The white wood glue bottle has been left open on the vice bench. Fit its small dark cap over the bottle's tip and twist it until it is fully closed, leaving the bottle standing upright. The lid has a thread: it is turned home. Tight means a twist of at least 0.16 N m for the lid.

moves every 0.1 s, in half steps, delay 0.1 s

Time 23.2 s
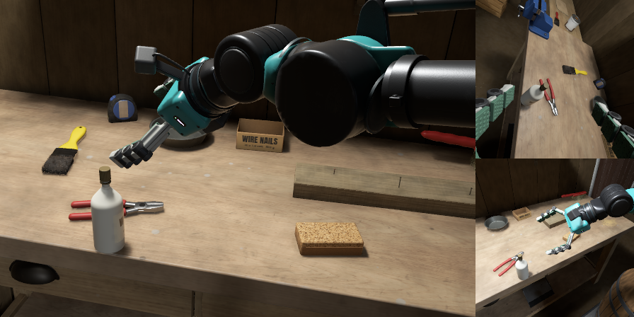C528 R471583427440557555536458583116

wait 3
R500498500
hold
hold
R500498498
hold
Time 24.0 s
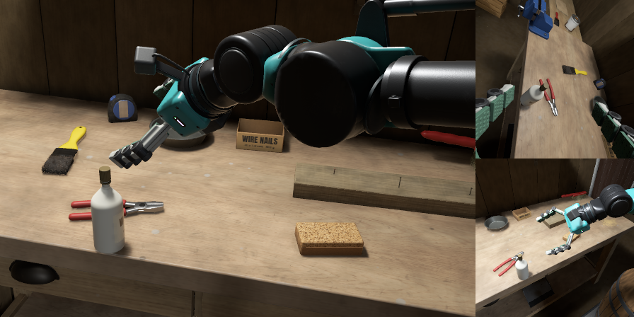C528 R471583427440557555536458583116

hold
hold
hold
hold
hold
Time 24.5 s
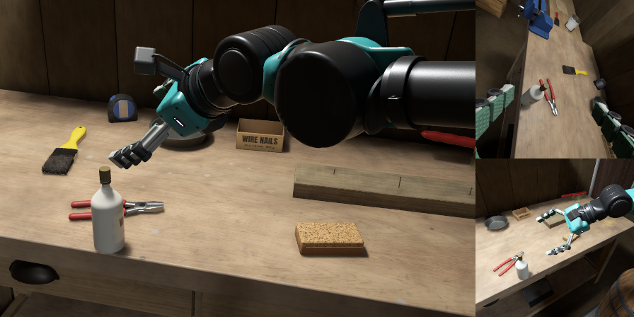C528 R471583427440557555536458583116

done
